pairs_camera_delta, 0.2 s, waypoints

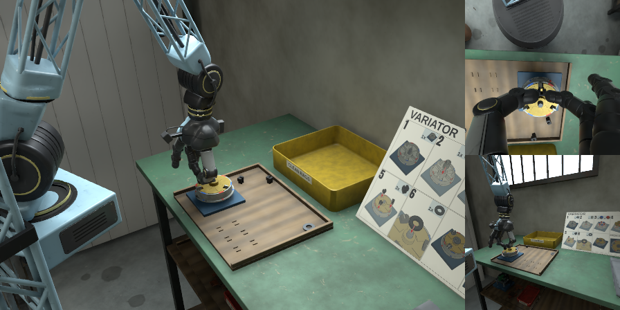R -87 57 1297, -4 87 49, -46 -45 77, 10, tips 0 -19 158, 30 94 176, 0 14 160, -30 97 176. Camera 759, -9 -87 -48

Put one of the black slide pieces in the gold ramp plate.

position x=+0 y=-1 z=+0 rotation rx=-3.2 ry=-2.2 rz=+4.1 grip=-10 thumb thumb_x=+0 thumb_y=+4 thumb_z=-2 index index_x=+0 index_y=+0 index_z=+0 middle middle_x=+0 middle_y=-6 middle_z=-3 ring ring_x=+0 ring_y=+0 ring_z=+0
